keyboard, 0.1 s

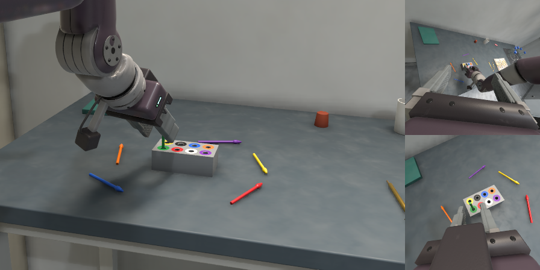R -60 267 729, 33 69 64, 89 0 -46, 37. L -290 -31 660, 72 53 45, 68 -42 -60, 94. Camera 341, 1 35 94, 100 -4 0

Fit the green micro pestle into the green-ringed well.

R> x1
